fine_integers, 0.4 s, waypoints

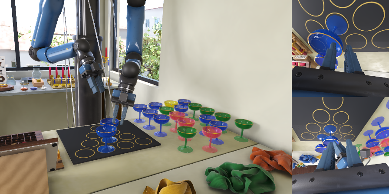R 324 -124 842, 53 14 -84, -26 97 0, 28. L 491 -113 744, 22 -37 -90, 57 80 -19, 22. Base. Camera 1281 -541 1070, -79 56 -24, 57 82 4
32433,-12396,84229,-3353,25420,1020,2789,49112,-11276,74387,7934,26680,-4338,2212,0,0,0

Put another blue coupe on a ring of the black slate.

32576,-9995,83608,-3799,25658,1524,2789,49388,-10617,77998,7814,26693,-4299,2841,-9,-11,-1
